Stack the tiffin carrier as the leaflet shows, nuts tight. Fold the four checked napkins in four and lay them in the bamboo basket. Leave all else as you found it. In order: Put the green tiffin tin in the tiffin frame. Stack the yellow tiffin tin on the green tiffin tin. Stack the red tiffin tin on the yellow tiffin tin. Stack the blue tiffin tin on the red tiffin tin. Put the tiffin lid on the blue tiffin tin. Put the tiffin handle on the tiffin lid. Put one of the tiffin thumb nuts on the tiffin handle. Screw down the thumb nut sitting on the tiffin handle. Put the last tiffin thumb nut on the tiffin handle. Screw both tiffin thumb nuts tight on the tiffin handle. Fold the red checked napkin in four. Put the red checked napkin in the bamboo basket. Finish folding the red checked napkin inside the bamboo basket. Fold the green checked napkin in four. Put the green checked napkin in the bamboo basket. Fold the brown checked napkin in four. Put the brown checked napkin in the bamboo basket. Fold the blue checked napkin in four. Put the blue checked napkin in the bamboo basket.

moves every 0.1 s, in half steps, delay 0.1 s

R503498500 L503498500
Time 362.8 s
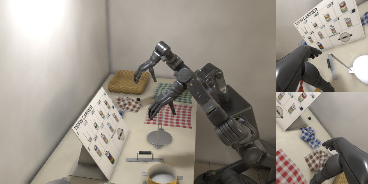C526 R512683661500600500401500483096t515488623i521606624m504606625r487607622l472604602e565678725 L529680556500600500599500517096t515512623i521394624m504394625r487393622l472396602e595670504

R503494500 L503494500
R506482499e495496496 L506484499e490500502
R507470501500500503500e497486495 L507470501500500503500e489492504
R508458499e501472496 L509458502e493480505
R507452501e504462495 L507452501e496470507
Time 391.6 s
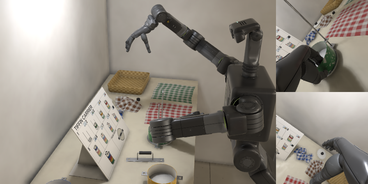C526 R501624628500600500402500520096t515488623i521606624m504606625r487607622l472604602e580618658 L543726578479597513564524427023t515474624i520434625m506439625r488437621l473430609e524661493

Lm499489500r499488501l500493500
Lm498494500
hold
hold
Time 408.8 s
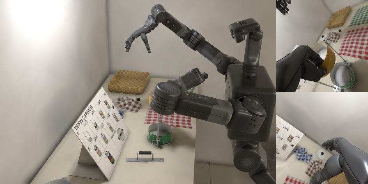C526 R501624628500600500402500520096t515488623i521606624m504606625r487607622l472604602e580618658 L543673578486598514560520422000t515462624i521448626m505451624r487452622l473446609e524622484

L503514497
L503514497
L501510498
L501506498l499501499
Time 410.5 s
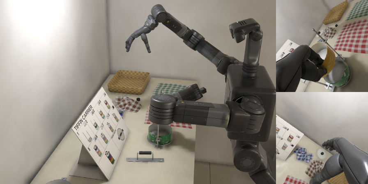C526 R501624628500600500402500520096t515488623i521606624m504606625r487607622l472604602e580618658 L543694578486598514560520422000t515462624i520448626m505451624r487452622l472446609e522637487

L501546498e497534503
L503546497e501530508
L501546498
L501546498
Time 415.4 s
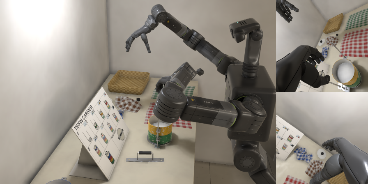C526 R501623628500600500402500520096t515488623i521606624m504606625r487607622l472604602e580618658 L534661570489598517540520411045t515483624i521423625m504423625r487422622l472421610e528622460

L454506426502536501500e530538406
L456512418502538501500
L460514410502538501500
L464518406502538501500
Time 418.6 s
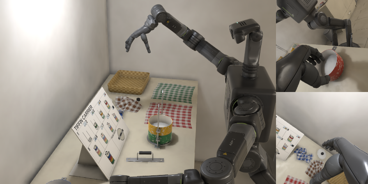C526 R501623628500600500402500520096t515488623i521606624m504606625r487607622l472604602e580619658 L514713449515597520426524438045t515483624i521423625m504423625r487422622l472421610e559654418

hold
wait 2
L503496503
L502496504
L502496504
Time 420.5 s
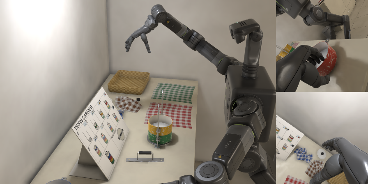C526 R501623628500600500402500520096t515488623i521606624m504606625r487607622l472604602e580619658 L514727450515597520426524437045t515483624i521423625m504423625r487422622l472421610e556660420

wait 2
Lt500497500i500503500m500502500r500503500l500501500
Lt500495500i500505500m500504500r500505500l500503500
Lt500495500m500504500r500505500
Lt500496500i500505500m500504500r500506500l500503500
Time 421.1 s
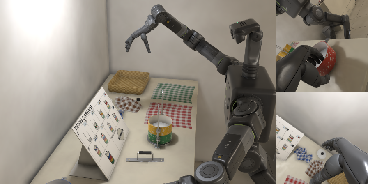C526 R501623628500600500402500520096t515488623i521606624m504606625r487607622l472604602e580619658 L514727449515597520426524437039t515480624i521427625m504426625r487426622l473422610e556659420

Lt500496500i500505500m500504500r500505500l500504500
Li500505500m500504500r500506500
Lt500496500i500505500m500504500r500506500l500504500
L502498501t500496500i500505500m500504500r500506500l500504500
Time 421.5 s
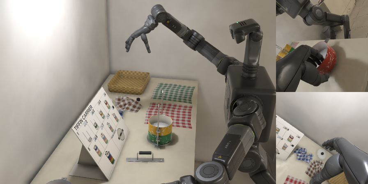C526 R501623628500600500402500520096t515488623i521606624m504606625r487607622l472604602e580619658 L514727449514597520426524437029t515476624i521432625m504430625r487432622l473426610e556659420

Lt500496500i500505500m500504500r500506500l500504500
Lt500496500i500505500m500504500r500506500l500505500
Lt500496500i500505500m500504500r500506500l500505500
Lt500496500i500505500m500504500r500506500l500506500
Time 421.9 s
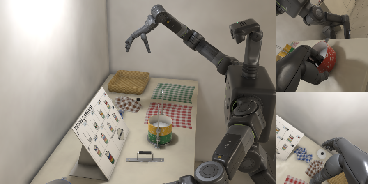C526 R501623628500600500402500520096t515488623i521606624m504606625r487607622l472604602e580619658 L514727449514597520426524437018t516471624i521439625m504436625r487441622l473433610e556660420

Lt499496500i500505500m500504500r500506500l500506500
Lt499496500i500505500m500504500r500506500l500506500
Lt500495500i500506500m500504500r500505500l500506500
Lt500495500i500501500m500504500l500506500
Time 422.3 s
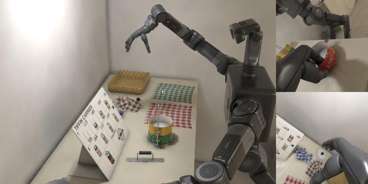C526 R501623628500600500402500520096t515488623i521606624m504606625r487607622l472604602e580619658 L514727450514597520426524437008t515466624i521445626m504441625r487448622l473440610e556660420

Lt500495500m500504500l500506500
Lt500500499m500504500l500501499
Lt500501499m500505500
Lm500505500
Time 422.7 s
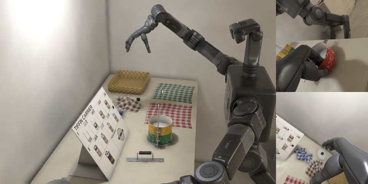C526 R501623628500600500402500520096t515488623i521606624m504606625r487607622l472604602e580619658 L514727449514597520426524437005t515464625i521443626m504445625r487449622l472443609e556659420

Lt500493498i499505498m500501499r500501500
Lt502480494i499511496m500502498
Lt502479493i499512496
L502496501t502483494r501503498
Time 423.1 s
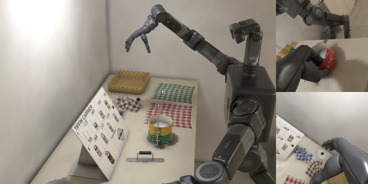C526 R501623628500600500402500520096t515488623i521606624m504606625r487607622l472604602e580619658 L514727449514597520426524437000t516461624i521444626m504448624r487449622l472442609e556660420

Lt502481492i499515494m501503499r501504498l500501500
Lt502477490i499517493m501504498r501505498
Lt502476489i499517492r501505498
Lt502474488i499518492m500504498l500502500
hold
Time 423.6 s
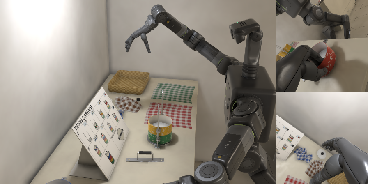C526 R501623628500600500402500520096t515488623i521606624m504606625r487607622l472604602e580619658 L514727449514597520426524437000t517461624i523445626m505449623r488450622l473442609e556660420

hold
L502476501t498472487i493515493m500502499
L502454501
L502428501
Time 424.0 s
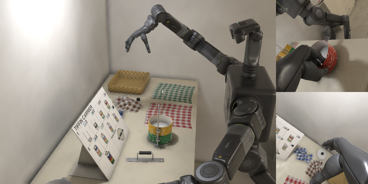C526 R501623628500600500402500520096t515488623i521606624m504606625r487607622l472604602e580619658 L514722450514597520426524437000t517461624i523446626m504450623r488450622l473443609e557658420

L504414501i496516493r501505497l500503499e509466486
L503408503500498500500t500470485i497519491m500504498r501506497l501503499
L505414504501496498500t501467483i497522490m500505498l502503499
L505420509501492498500t502465480i498524488m500506497
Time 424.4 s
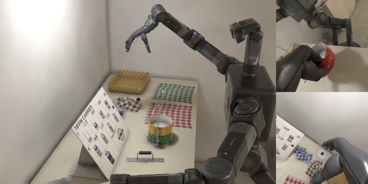C526 R501623628500600500402500520096t515488623i521606624m504606625r487607622l472604602e580618658 L514708450514597520426523436000t517460623i520445626m504450623r488452621l473445609e560652417

L503422518500486500500l500501500
L503424531500484500500
L501424542500482500500t501465481
L500426557501484498500
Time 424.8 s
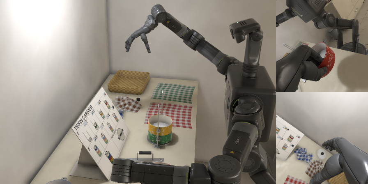C526 R501623628500600500402500520096t515488623i521606624m504606625r487607622l472604602e580618658 L514693455512597520433523429000t518460623i522445626m504450623r488451621l474445609e563649414

L498428566501484498500
L495428576501484498500
L494432580500482500500t500465481
L493436585500482500500e481482510
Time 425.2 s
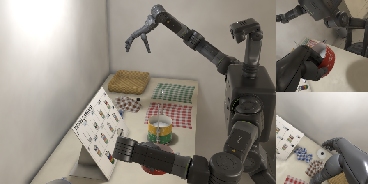C526 R501623628500600500402500520096t515488623i521606624m504606625r487607622l472604602e580618658 L513680469510597521442523422000t518460623i522445626m504450623r488451621l474445609e561647415

L494440586500482500500
L495444589500484500500
L496448590502484501500
L497454586503484500500t499466481
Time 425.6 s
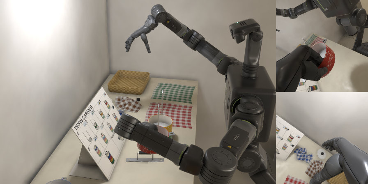C526 R501623628500600500402500520096t515488623i521606624m504606625r487607622l472604602e580619658 L511669486508597522451522416000t518460624i522445626m504450623r488451621l474445609e556644419

L498458581503482500500
L499466577500480500500
L501472571500478500500
L510476567500472500500
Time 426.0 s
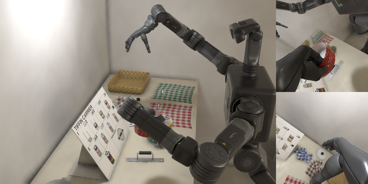C526 R501623628500600500402500520096t515488623i521606624m504606625r487607622l472604602e580619658 L510663501505597522462522410000t517460624i522445626m504450623r488451621l474445609e551643422

L518476566500468500500e501488498
L526478566500466500500e508480494
L532478565502466501500t498466481e505482497
L535480568502464501500
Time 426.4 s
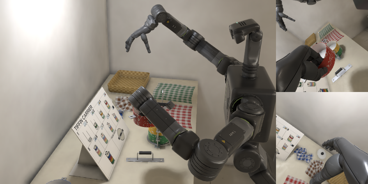C526 R501623628500600500402500520096t515488623i521606624m504606625r487607622l472604602e580618658 L514659514500598522483522404000t517460624i522445626m504450623r488451621l474445609e551639422

L538482570500464500500
L541482573500464500500
L543484574500464500500
L543488577500464500500
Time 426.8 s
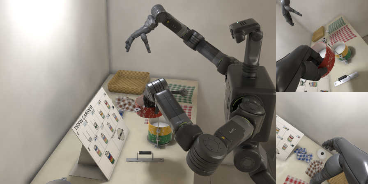C526 R501624628500600500402500520096t515488623i521606624m504606625r487607622l472604602e580619658 L521656528495598521507521402000t517460624i522445626m504450623r488451621l474445609e549636425

L545488578501464498500e468458539
L544490582501464498500e461450551
L543492584500466500500t497466481m501506497l499502499e454446569
L540494587500468500500e449448585
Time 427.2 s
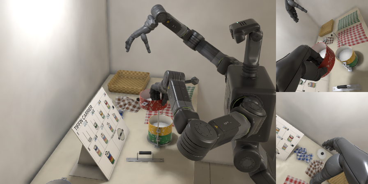C526 R501623628500600500402500520096t515488623i521606624m504606625r487607622l472604602e580619658 L529655544491598518529520407000t517460624i522445626m504450623r488451621l473445609e541626435

L540496587500470500500e450448599
L540498590500472500500e454446610
L539498591500474500500e462446622
L541500595501474498500e471450634
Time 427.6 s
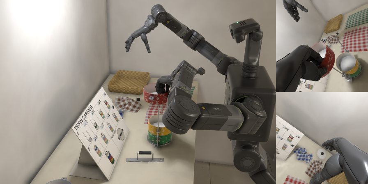C526 R501624628500600500402500520096t515488623i521606624m504606625r487607622l472604602e580619658 L536655562488598515546519414000t517460624i522445626m504450624r488451621l473445608e532616456

L542500594503474500500e481454637
L538500577502478501500
L527500556502484501500
L513500526
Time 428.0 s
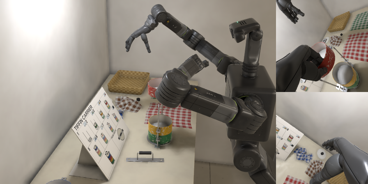C526 R501624629500600500402500520096t515488623i521606624m504606625r487607622l472604602e580618658 L543656578486598514559519421000t517460624i522445626m504450624r488451621l473445608e529608480

hold
L501496496
hold
hold
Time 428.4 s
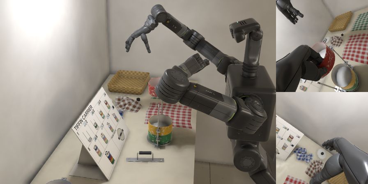C526 R501624628500600500402500520096t515488623i521606624m504606625r487607622l472604602e580618658 L543656579486598514559520422000t517460624i522445626m504450624r488451621l473445608e529608481

Lt496466480i497525487r501504498
L503498497
L502498494
hold
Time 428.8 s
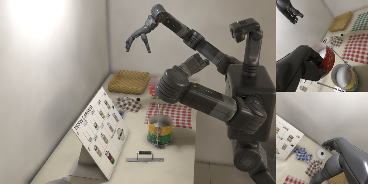C526 R501624629500600500402500520096t515488623i521606624m504606625r487607622l472604602e580618658 L543656579486598514559520422000t516460623i521445626m504450624r488451621l473445609e529608481

L501498496
hold
hold
L503508497500500503500
L504520495502502504500
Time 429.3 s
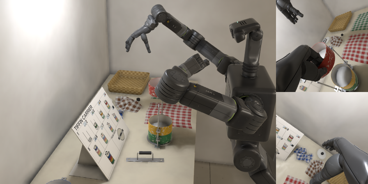C526 R501624628500600500402500520096t515488623i521606624m504606625r487607622l472604602e580618658 L543656579486598514559520422000t516460623i521445626m504450624r488451621l473445609e529609481

L504534495501504506500
L504542495
L503546497500502503500
L503544497
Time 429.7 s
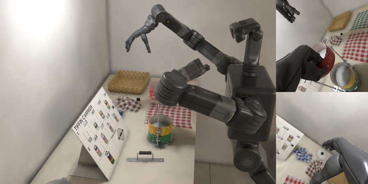C526 R501624628500600500402500520096t515488623i521606624m504606625r487607622l472604602e580618658 L543665578484598514557521421000t516460623i521445626m504450624r488451621l473445609e527613482

L503536497e493516505
L503524497
L503510497
L503502497
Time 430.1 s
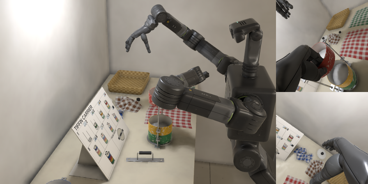C526 R501624628500600500402500520096t515488623i521606624m504606625r487607622l472604602e580618658 L543670578483598514557521421000t516460623i521445626m504450624r488451621l473445609e526616483

hold
hold
hold
Lt497466481r500503499l500502500
hold
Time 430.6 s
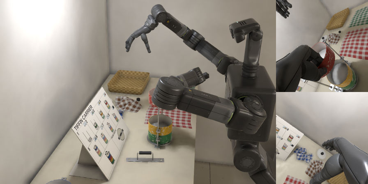C526 R501624628500600500402500520096t515488623i521606624m504606625r487607622l472604602e580618658 L543671578483598514557521421000t516460623i521445626m504450624r488451622l473445609e526616483

L501500498
L501504498
L501510498t496466481r501505498l500503499
L501512496
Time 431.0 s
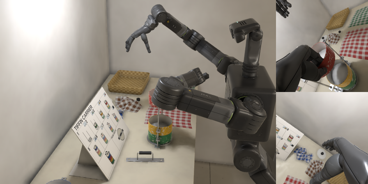C526 R501624628500600500402500520096t515488623i521606624m504606625r487607622l472604602e580618658 L543672578483598514557521421000t516460623i521445626m504450624r487451622l473445609e526617484

L501514496
L503514497
L501514498
L501514498
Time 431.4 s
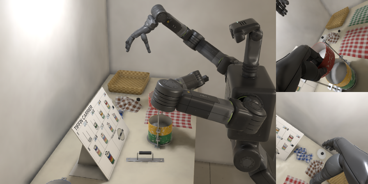C526 R501624628500600500402500520096t515488623i521606624m504606625r487607622l472604602e580618658 L543675578483598514557521421000t516460623i521445626m504450624r488451622l473445609e525619484

L500510497
L503508497
hold
hold
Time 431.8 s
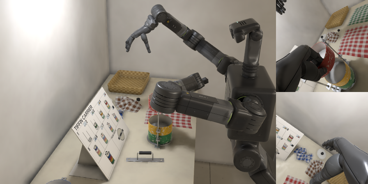C526 R501624628500600500402500520096t515488623i521606624m504606625r487607622l472604602e580618658 L543677578483598514557521421000t516460623i521445626m504450624r488451622l473445609e525621484

hold
L501506498
L501516498
L500530497
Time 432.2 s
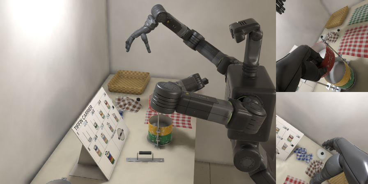C526 R501624628500600500402500520096t515488623i521606624m504606625r487607622l472604602e580618658 L543679578483598514557521421000t516460623i521445626m504450624r488451622l473445609e524622485

L501536496
L503542497e492528506
L504542498e496524507
L501542498
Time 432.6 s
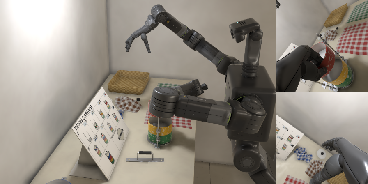C526 R501624628500600500402500520096t515488623i521606624m504606625r487607622l472604602e580618658 L543687578483598514557521421000t516460623i521445626m504450624r488451622l473445609e523627486

L501542498
L501542498
L503542497
L501532496
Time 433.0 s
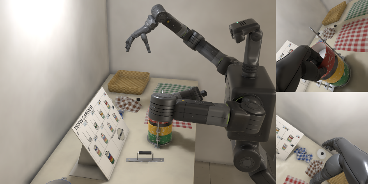C526 R501623628500600500402500520096t515488623i521606624m504606625r487607622l472604602e580619658 L543696578483598514557521421000t516460623i521445626m504450624r488451622l473445609e522634488

L503522497
L501510498
hold
Lr500503499
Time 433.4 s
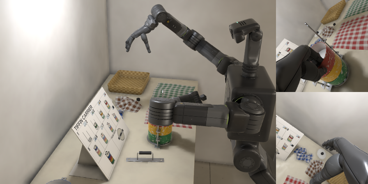C526 R501624628500600500402500520096t515488623i521606624m504606625r487607622l472604602e580619658 L543699578483598514557521421000t516460623i521445626m504450624r487451622l473445609e522637488

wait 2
Lt497482492i499513494m500503498r501502499l500501500
Lt501500500i500501500m500501500r501500500l500501500
Lt500501500i500499500m500499500r500499500l500499500
Lt500501500i500498500m500498500r500498500l500498500
Lt499501500i500498500m500497500r500497500
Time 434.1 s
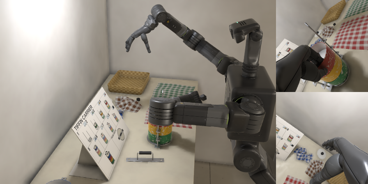C526 R501624628500600500402500520096t515488623i521606624m504606625r487607622l472604602e580619658 L543699578483598514557522421002t517463624i521443626m504448624r487450622l473444609e522637488

Lt499502500i500497500m500497500r500497500l499497500
Lt499508500i500492499m500490501r500489500l500493500
Lt499515500i500487499m500486501r500486500l499488500
Lt499517500i500484499m500484501r500482500l499483500
Lt500513500i500487500m500484501r500483500l500487501
